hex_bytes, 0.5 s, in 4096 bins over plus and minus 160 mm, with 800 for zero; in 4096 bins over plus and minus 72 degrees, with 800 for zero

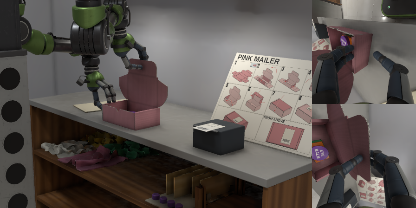R -57 257 1876, 54 69 48, 51 -73 46, 6, tips 0 -12 145, 12 11 146, -12 11 146. L -192 420 1918, 46 71 -53, -47 70 54, 46, tips 0 31 145, 12 -32 146, -12 -32 146. Base. Camera 476, 0 21 98, 100 0 0

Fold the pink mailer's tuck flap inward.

8036F47596C47FF801FFF80085C7D68007B57E98007B47E9800800800800800800AB780080080080082280180080F806800800800
